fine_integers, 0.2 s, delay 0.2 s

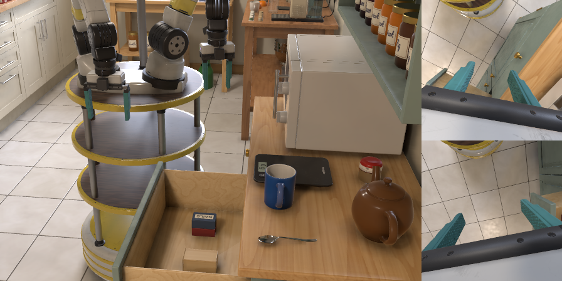R 512 37 276, 0 0 -100, 0 100 0, 110. L 338 370 335, 0 1 -100, -30 95 1, 66. Camera 1997 529 916, -90 -10 -43, -11 99 1
51194,3729,27605,-9,-31380,30,11000,33756,36985,33463,-4788,31023,124,6646

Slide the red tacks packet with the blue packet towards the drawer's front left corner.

51184,3787,27608,-4,-31406,15,11000,38105,30093,36356,-8236,30370,1,6646
